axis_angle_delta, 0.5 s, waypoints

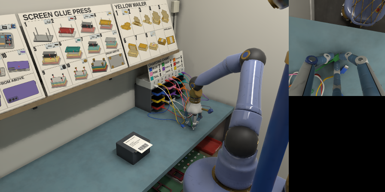R 401 -282 17, -2 1 -100, 36 93 0, 16, tips 0 -17 146, 13 8 144, -14 8 147. Base. Camera -130 736 759, 59 -67 -45, -75 -66 0

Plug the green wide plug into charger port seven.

position: 0.0 -0.3 0.1; rotation: 0.56 0.39 -0.73 12.1; gripper: 0.0; thumb: 0.0 0.5 -0.2; index: -0.2 -0.1 0.0; middle: 0.5 -0.4 -0.3
